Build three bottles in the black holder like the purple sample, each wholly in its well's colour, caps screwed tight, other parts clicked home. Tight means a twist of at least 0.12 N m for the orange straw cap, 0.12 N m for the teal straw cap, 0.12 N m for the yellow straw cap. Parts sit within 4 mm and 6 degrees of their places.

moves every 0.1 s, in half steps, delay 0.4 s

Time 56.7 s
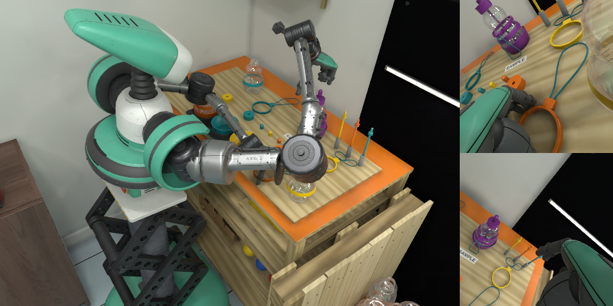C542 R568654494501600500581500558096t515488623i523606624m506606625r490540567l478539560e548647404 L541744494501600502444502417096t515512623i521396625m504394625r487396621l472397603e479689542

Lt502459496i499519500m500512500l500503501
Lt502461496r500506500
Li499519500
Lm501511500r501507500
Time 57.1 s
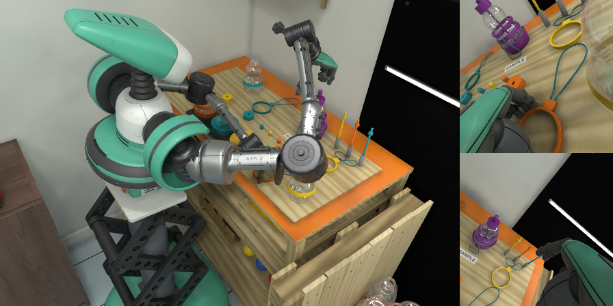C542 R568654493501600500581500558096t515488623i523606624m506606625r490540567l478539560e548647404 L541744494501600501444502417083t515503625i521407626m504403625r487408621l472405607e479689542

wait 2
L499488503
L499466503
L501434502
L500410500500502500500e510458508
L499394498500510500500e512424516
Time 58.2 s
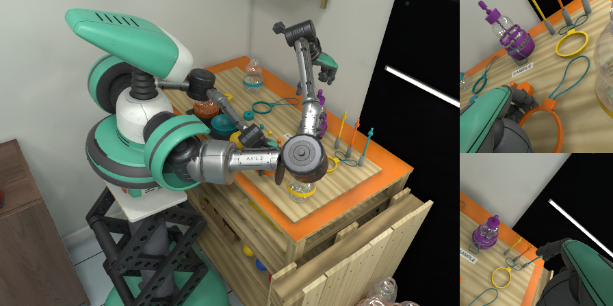C542 R569654494500600500581500558096t515488623i523606624m506606625r490540567l478539560e548647404 L541733494501600501443502418078t516499625i521407626m504404625r487408621l472409608e480684544

L486382518500562500500e455452559
L479386530500562500500e443462567
L468400544500562500500t500463497e431478574
L453428565500564500500e416512584
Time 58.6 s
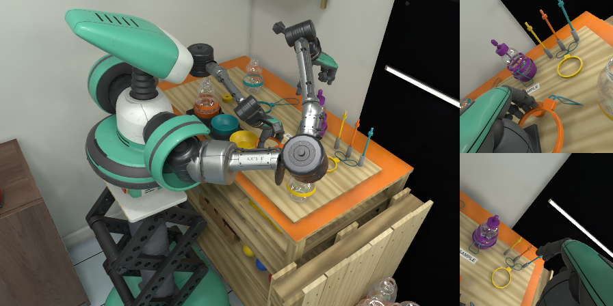C542 R569654494500600500581500558096t515488623i523606624m506606625r490540567l478539560e548647404 L540712494501600501430502429078t516499625i521407626m504404625r487408621l472409608e479662551

L440462585500564500500
L431494597498562501500
L430510599498562501500
L431516597501562502500
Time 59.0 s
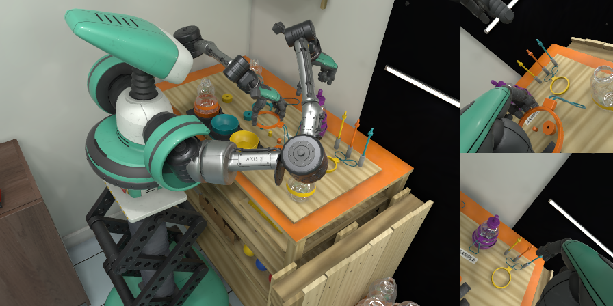C542 R569654493500600500581500558096t515488623i523606624m506606625r490540567l478539560e548647404 L536686500502600501404502471078t516499625i521408626m504405625r487408621l472409608e468654564

L431518597501562502500
L431518597501562502500
L430518599499562503500
L430518599499562503500t499463497
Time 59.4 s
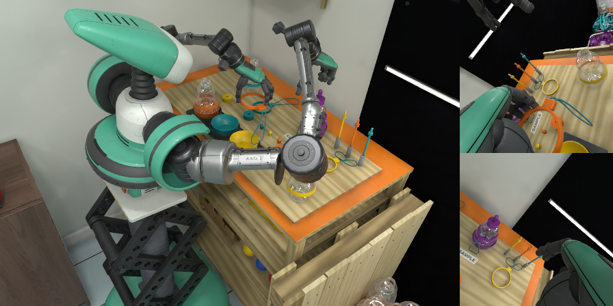C542 R569654494500600500581500558096t515488623i523606624m506606625r490540567l478539560e548647404 L525682515502600500400502509078t515499625i521408626m504405625r487408621l472409608e444663581

L430520599499562503500e429510500
L431520597499564503500e447504498
L431518597499564503500
L431518597499564503500
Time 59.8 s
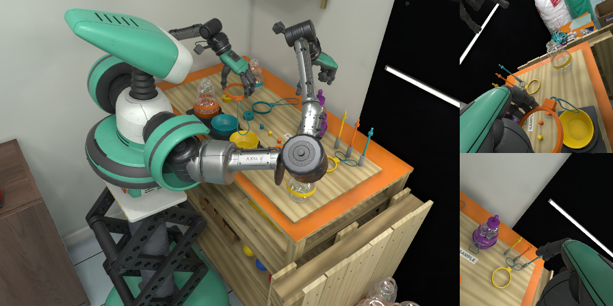C542 R569654494500600500581500558096t515488623i523606624m506606625r490540567l478539560e548647404 L509685537502600500416502555078t515499625i521408626m504405625r487408621l472409608e421670586

L431520597501562502500e485498498
L438522589501556502500e493494500
L446522576499548503500
L462526552500532504500
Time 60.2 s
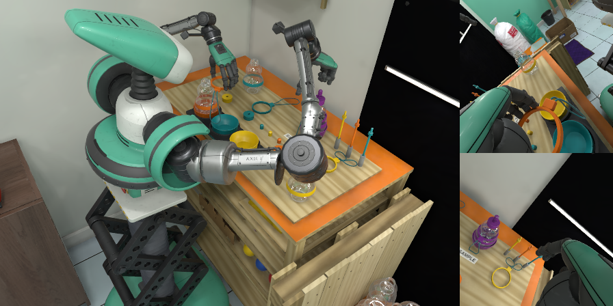C542 R569654494500600500581500558096t515488623i523606624m506606625r490540567l478539560e548647404 L495688556502600499447502585078t514500625i521408626m504405625r487408621l472409608e408672586

L477524531
L490518514502504503500
hold
hold
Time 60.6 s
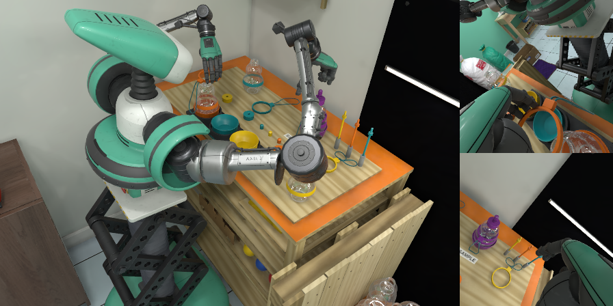C542 R568654494500600500581500558096t515488623i523606624m506606625r490540567l478539560e548647404 L482692574502600498483502599078t514500625i521408626m504404625r487408621l472409608e405672586

hold
hold
hold
hold
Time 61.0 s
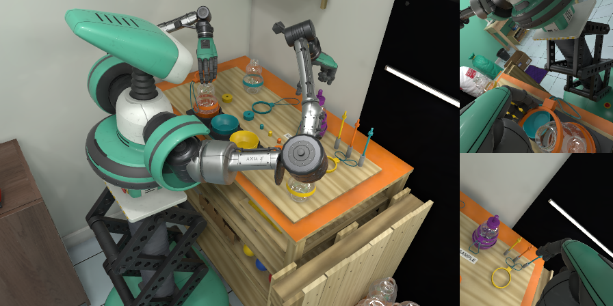C542 R569654494501600500581500558096t515488623i523606624m506606625r490540567l478539560e548647404 L479695578501600498490502599078t514500625i521408626m504404625r487408621l472409608e404672586

hold
hold
hold
hold
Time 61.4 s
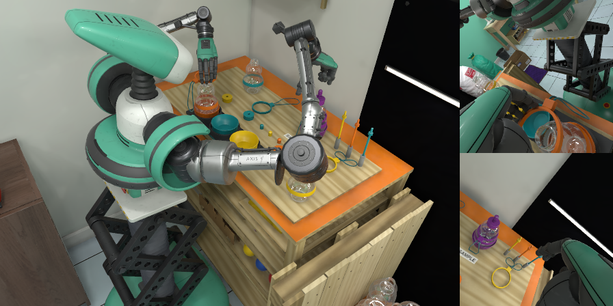C542 R569654494500600500581500558096t515488623i523606624m506606625r490540567l478539560e548647404 L479695578500600498490502599078t514500625i521408626m504404625r487408621l472409608e405672586

hold
hold
hold
hold
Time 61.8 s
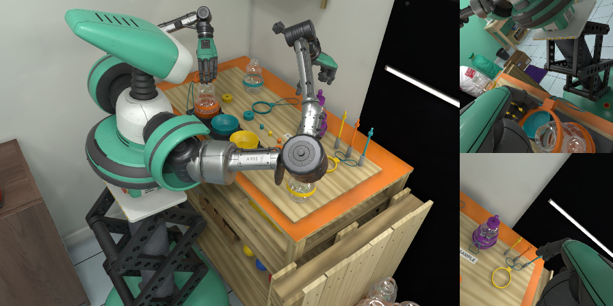C542 R569654494500600500581500558096t515488623i523606624m506606625r490540567l478539560e548647404 L479695578500600498490502599078t514500625i521408626m504404625r487408621l472409608e405672586

hold
hold
hold
hold
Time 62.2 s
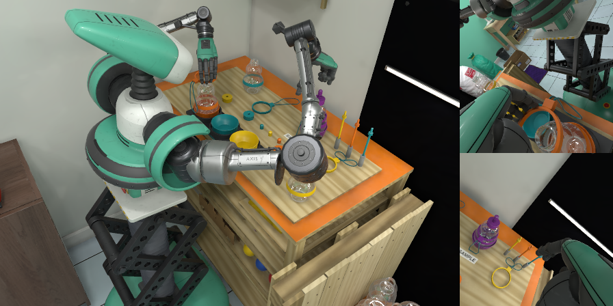C542 R569654494500600500581500558096t515488623i523606624m506606625r490540567l478539560e548647404 L479695578500600498490502599078t514500625i521408626m504404625r487408621l472409608e405672586

hold
hold
hold
hold
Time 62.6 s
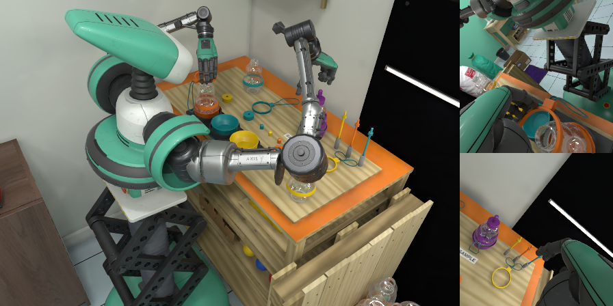C542 R569654494500600500581500558096t515488623i523606624m506606625r490540567l478539560e548647404 L479695578500600498490502599078t514500625i521408626m504404625r487408621l472409608e405672586

hold
hold
Lt501463497i498519500r502507501
hold
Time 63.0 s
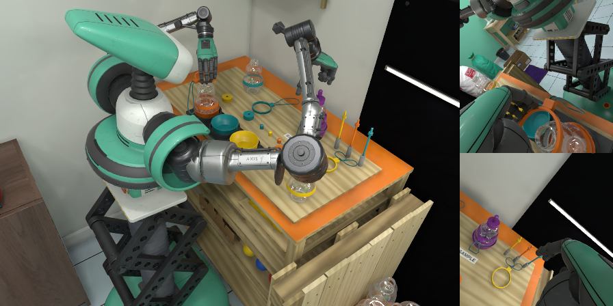C542 R569654494500600500581500558096t515488623i523606624m506606625r490540567l478539560e548647404 L479695578500600498490502599078t514500625i521408626m504404625r487408621l472409608e405672586

hold
hold
Lr501506500
hold
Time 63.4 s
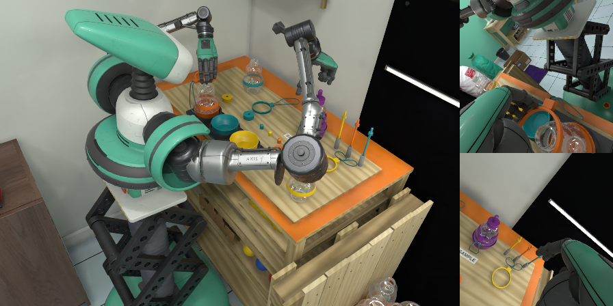C542 R569654494500600500581500558096t515488623i523606624m506606625r490540567l478539560e548647404 L479695578500600498490502599078t514500625i521408626m504404625r487408621l472409608e405672586

hold
hold
hold
hold
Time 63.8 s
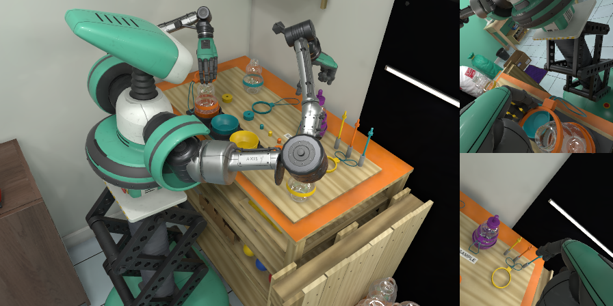C542 R569654494500600500581500558096t515488623i523606624m506606625r490540567l478539560e548647404 L479695578500600498490502599078t515500625i521408626m504405625r488408622l472409608e405672586

L500516500
L500536500
L497554499
L498562501
L500568500
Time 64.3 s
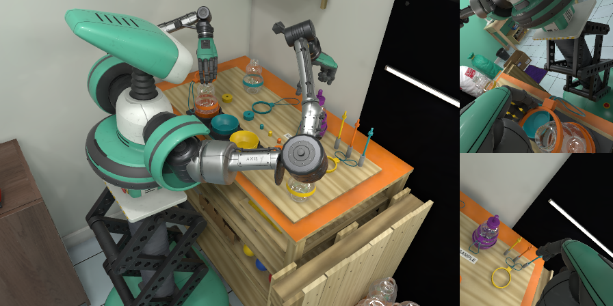C542 R569654494500600500581500558096t515488623i523606624m506606625r490540567l478539560e548647404 L479695578500600498490502599078t515500625i521408626m504405625r488408622l472409608e405672586

L500566500
L499556498
L499544498
L500530500
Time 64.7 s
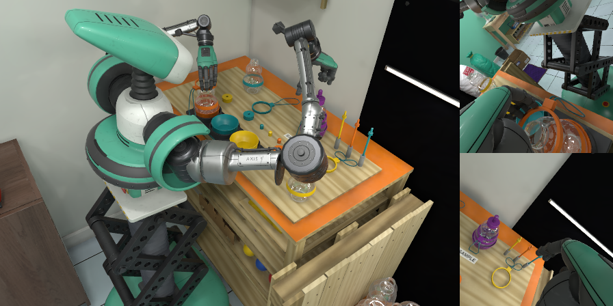C542 R569654494500600500581500558096t515488623i523606624m506606625r490540567l478539560e548647404 L479705578500600499490501599078t515500625i521408626m504405625r488408622l472409608e403675585

L500518500
L500508500
hold
hold
